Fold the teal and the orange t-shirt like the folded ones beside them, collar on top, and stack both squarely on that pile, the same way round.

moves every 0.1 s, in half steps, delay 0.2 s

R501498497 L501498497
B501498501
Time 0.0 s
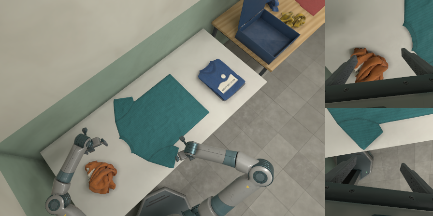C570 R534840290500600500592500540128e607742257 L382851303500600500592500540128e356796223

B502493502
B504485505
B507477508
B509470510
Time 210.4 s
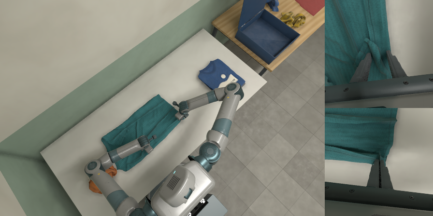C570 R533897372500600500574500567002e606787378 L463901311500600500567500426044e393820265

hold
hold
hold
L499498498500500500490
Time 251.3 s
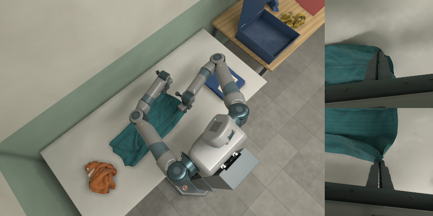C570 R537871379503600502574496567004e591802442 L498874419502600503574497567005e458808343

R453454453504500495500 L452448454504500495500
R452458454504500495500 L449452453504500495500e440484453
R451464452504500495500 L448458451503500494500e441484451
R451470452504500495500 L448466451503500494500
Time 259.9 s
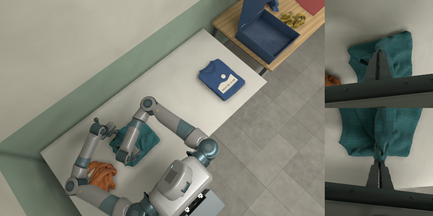C570 R450868296520596518572473564004e477793359 L408868336520596518572473564005e372812244

R475560463503500496500 L473560467504500498500
R477562467 L475562468504500498500
R479564470502500499500 L478564473503500496500
R483568477 L479568475
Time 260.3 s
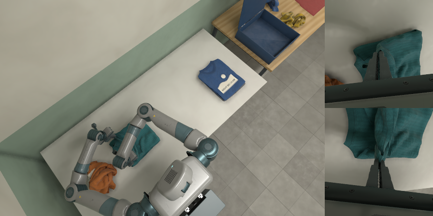C570 R445878290523595520571470564004e472799350 L403878330522596520571470564005e371816235

R486568478 L484570479
R489566483 L489566483
R491558487 L492560486e507520487
R494550489 L493550488
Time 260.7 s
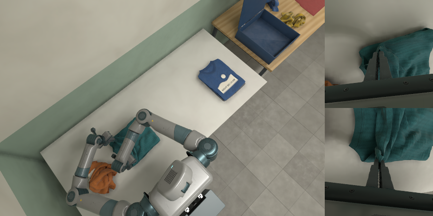C570 R442889286523595521571469563004e469806344 L399889326523595521571469564005e372822229

R496540493 L495540491
R499528494 L497528495
R501518497 L500518496
R499510498
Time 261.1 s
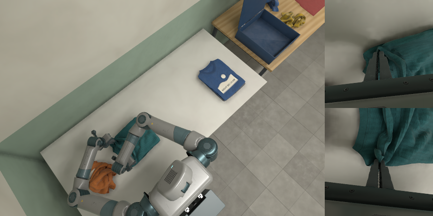C570 R441897285523595521571469563004e469812340 L398897325523595521571469564005e373825227

R502504499 L502504499
R502500499
hold
hold
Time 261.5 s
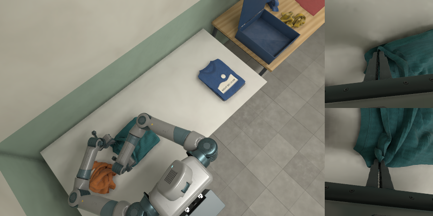C570 R440899284523595521571469563004e469813339 L398899324523595521571469564005e373826226

hold
hold
R503498501
R501498502e497492499
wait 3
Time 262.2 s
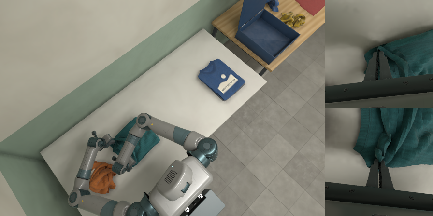C570 R440899285523595521571469563004e469813339 L398899324523595521571469564005e373826226

hold
R503500501498500501500 L503498501499500503500
R504500500496500505500 L503500501497500506500
R504502498491500509500 L503502501492500511500
R504506498487500514500 L502504499487500514500
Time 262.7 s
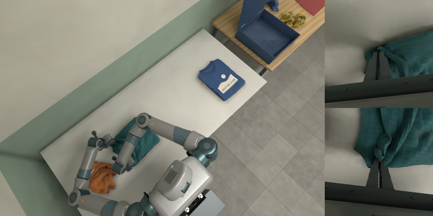C570 R440899285523595520571469564004e469812339 L397900324523595521571469564005e373826226

R504508498485500518500 L502506499483500519500
R504508498482500521500 L503506501482500521500
R503508496482500521500 L502506499480500522500
R503508494481500520500 L502506499482500521500
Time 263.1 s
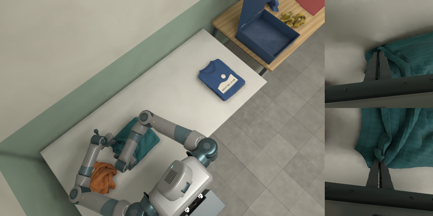C570 R440900284516598515573478565004e472813344 L397900324517597515572478565005e374825231

R503506496485500515500 L501506497485500518500
R504504498490500510500 L502504499491500512500
hold
R502500499497500504500 L502502499497500504500
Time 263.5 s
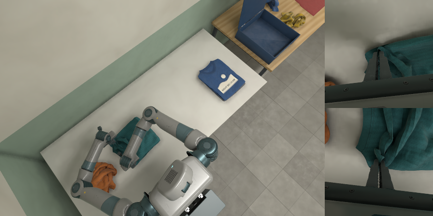C570 R440902284505600504574493567004e479816351 L397902324504600504574494567005e376824239

hold
hold
hold
hold
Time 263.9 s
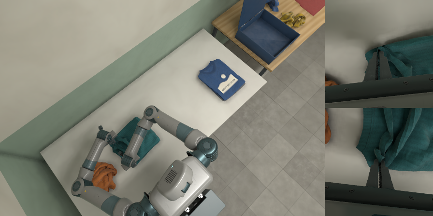C570 R440902284503600503574496567004e480817353 L397902324502600503574496567006e376824241

R502502499
R502504499 L502502499
hold
R503502501 L504500498
R503502501
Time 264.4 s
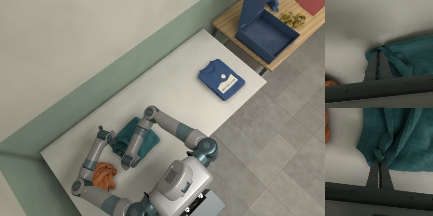C570 R440903284503600503574496567004e480817353 L397902324502600503574497567006e376824241

hold
hold
L502500499
hold
hold
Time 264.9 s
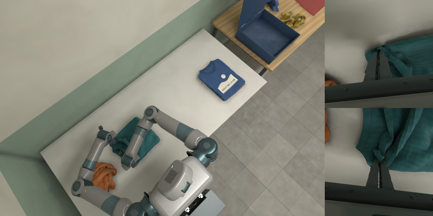C570 R440903284503600503574496567004e481817353 L397902324502600503574497567006e376824241

hold
R498498496495500507512 L498500496494500506511
R493498492489500513524 L493500492490500510523
R491498489487500514500 L492498490488500511500
R491496489489500513512 L490496490490500510512
R488496486 L489496488
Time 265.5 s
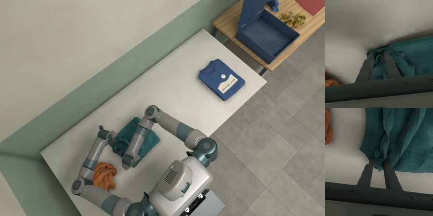C570 R440903283499600499574501567028e482818354 L396902323499600499574501567029e377823242

R488498486496500505516 L488496486496500505510
R485498485500500500500 L488498486500500500500
R485498485503500496500 L491498489
R490500490506500494500 L495500491506500494500
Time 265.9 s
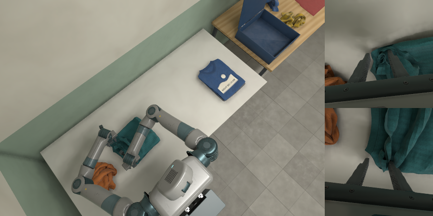C570 R437903281495600495574507567056e484819355 L394902322495600495574506567051e377822243

R496502493509500491500 L500500496509500491500
R501504497511500487500 L501502497513500486500
R502504499513500486500 L502502499515500485500
R503502501510500490500 L502502499511500487500
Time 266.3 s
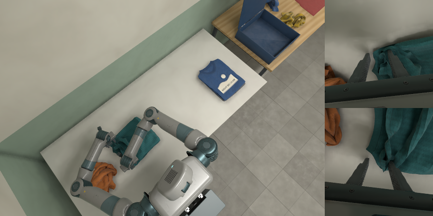C570 R436903279499600499574502567056e480819351 L393902320499600499574502567051e375823240

L502500499
hold
R503498501502500499500
hold
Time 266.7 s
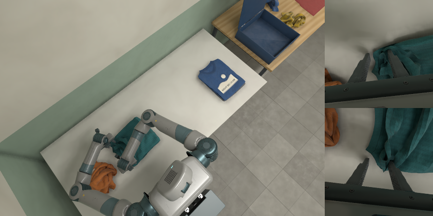C570 R436904279505600504574494567056e476818347 L393903320506600504574493567051e374824235

hold
hold
hold
hold
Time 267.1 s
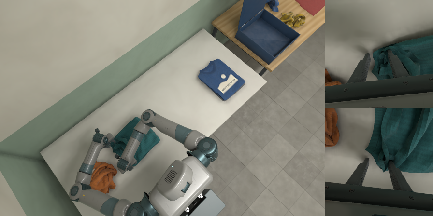C570 R436904280505600505574493567056e476818346 L393903320506600505574493567051e374824235

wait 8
R504500498502500499500 L503500501504500498500
R504502498504500495500 L503502501510500492500
R504506498507500492500 L503504501516500487500
R503508501508500489500 L502506499517500481500
R503508501507500492500 L504504498517500481500
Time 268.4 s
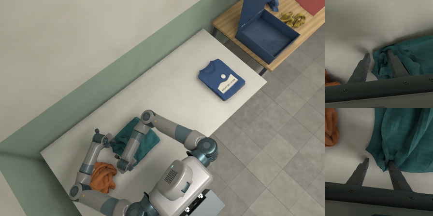C570 R436904279506600506574492567056e475818346 L393903321507600506574490566051e374824233

R503506501
R504506503503500496493 L504500503508500493494
R507504505503500496500 L506500503504500495500
R508502507504500495493 L506498506504500495488
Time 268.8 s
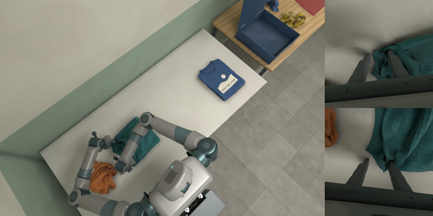C570 R436905279511599509574486566056e473818342 L393904320516598514573479565051e374826227

R512502509506500494500 L507498505506500494500
R512502509506500494492 L507498505508500493492
R515502510507500492500 L510500506509500491500
R512500509507500492490 L510500506509500491495
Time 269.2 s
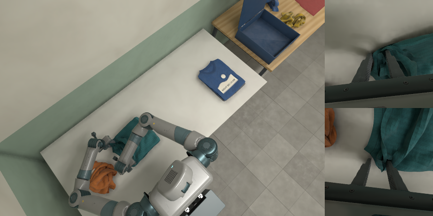C570 R436905280512599511573484566044e472818341 L394904321519596518572474564039e374827225

R515500510509500491490 L510498506509500488500
R511500508510500490494 L510498506511500487494
R512500509511500487500 L510498506515500485500
R512500509513500486490 L510498506515500485493
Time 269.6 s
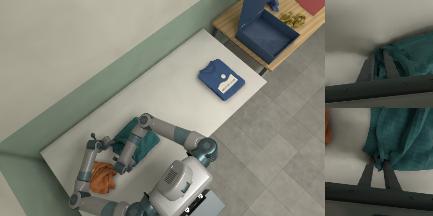C570 R437905281516598514572479566027e471817340 L395904322525594523570467563026e374828223

R512498509515500482500 L507496505
R510498506515500482493 L508498507507500492493
R510498506515500485494 L507498505503500496493
R506498503510500490495 L506500503502500499495
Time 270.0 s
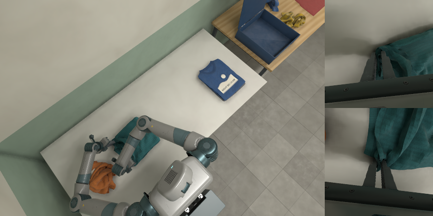C570 R439904282523595521570469564013e469817336 L396904323532590529567457560015e375830219

R505500502 L505500502500500500495
R504500503
hold
hold
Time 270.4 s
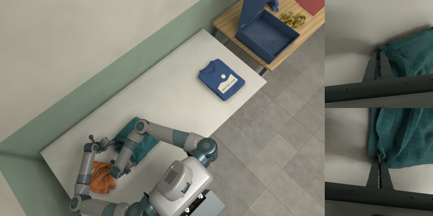C570 R440904283530591527568460561004e466817331 L397903324534589531566454559009e375830219

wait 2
L503502501
R503496501 L503498501499500503500
R503492501498500501500 L504494503497500504500
R504480503497500504500 L505484502497500506500
R506470503496500505500 L506472503495500507500
R507456505492500507500 L509458504491498509500
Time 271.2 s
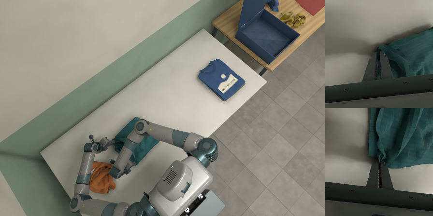C570 R440904283530591527568459561004e466817331 L397903324534589530566455560009e375830219

R509446504492500507500 L508446507490500510500
R510438506491502509500 L511440508491500512500
R510436506491502509500 L511440508489500513500
R513436507491500509500 L514440508489500513500
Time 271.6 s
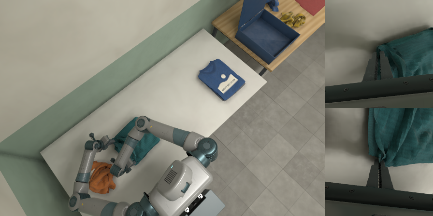C570 R440898284527593524569464563004e468814336 L398897325529592527568460562008e373827222

R513436507491500509500 L515440510489500513500
R514438508491500509500 L516440512489500513500
R515438510491500509500e517464543 L516440512489500513500
R515444510493500508500 L516446512490500510500
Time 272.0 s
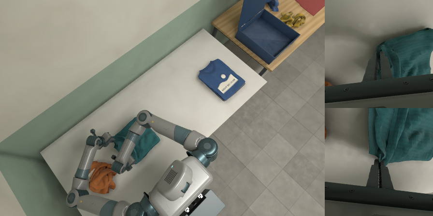C570 R442888285522596519571471564004e470809343 L399888326523595521570469564008e372822228

R514452508494500506500 L515454510491500509500
R512466505496500505500 L511466508492500507500
R508476502 L509476504
R505486502
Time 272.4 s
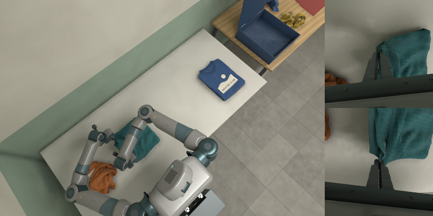C570 R444879287517597515572477565004e473804350 L401879328517597516572477565008e371817234

R503492501498500501500
hold
hold
hold
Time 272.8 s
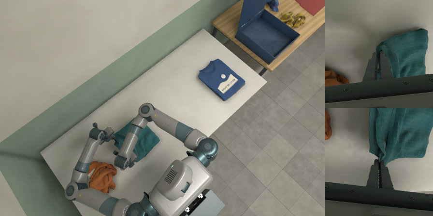C570 R444876287516598514572479566004e473802352 L402877329515598514572479566008e371816237

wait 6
R504496500 L504494500499500503500
R505492502 L505490502
R506484503499500503500 L507484505
R508476507497500504500 L511476508497500504500
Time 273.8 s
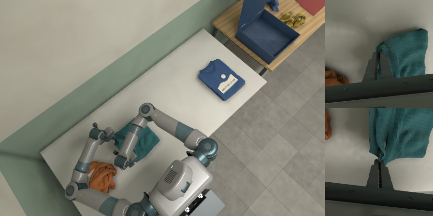C570 R444876287516598514572479566004e474802352 L402876329515598514572480566008e371816237

R511468508497500504500 L515466510
R514460508496498505500 L517458514496500505500
R517450511496498505500 L519450514496498505500
R519442514494498506500 L521442518494498506500e504462548
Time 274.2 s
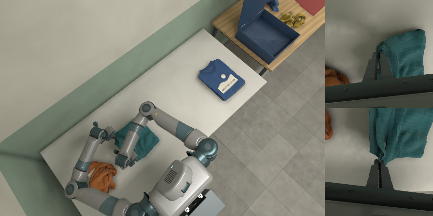C570 R445873288514598513573481566004e475801354 L403873330514598513573481566008e372814239

R520434516494498506500 L525432520492498507500
R524426519492498507500 L528424521492498507500
R528418521493496508500 L529416523491496509500
R530412525491496509500 L529408523491496509500
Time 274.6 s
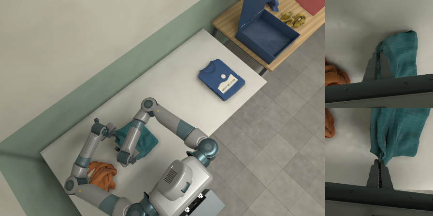C570 R447865290511599510573485567004e478796359 L406865332511599511572485567008e372809246

R531408524491496509500 L529406523490496510500
R532406526491496509500 L528404521490496510500e518424566
R532406526491494509500 L526404522490496510500e517408559
R532406526492494507500 L522404520491494509500e515392551
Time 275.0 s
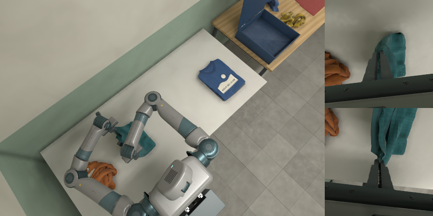C570 R452851294506600505572492569004e483788366 L410851336506600506572492569008e374800256

R531404526492492507500 L521402518493492508500e517388548
R531402526494490506500e536464528 L521400518492490507500e520384539
R532402528494490506500e554440539 L519400517494488506500e525384537
R532406528494490506500e562422539 L518404515494488506500e527388533
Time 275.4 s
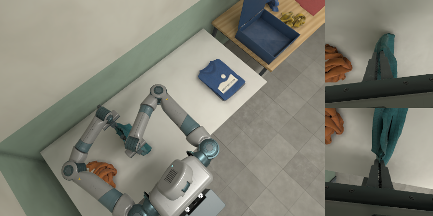C570 R456836298501600501570499572004e490779373 L414836340501600501570499572008e376784265

R531414531494490506500e573410537 L516412512494488506500e527400528
R531424531492488507500e573432537 L514424508492488507500e531416524
R529440532493484504500 L508438502494484506500e526428518
R528452535493478504500 L503450501494480506500e524430510
